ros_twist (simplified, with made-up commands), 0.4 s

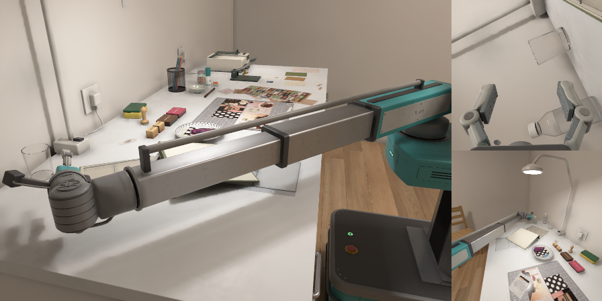R 893 669 845, 69 -72 -10, 19 31 -93, 59. Camera 381 1228 1200, 24 -87 -42, -96 -26 0

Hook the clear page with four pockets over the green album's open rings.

twist: {linear: {x: 0.000, y: -0.001, z: 0.085}, angular: {x: 0.00, y: 0.00, z: 0.00}}
gripper: {position: 0.059}
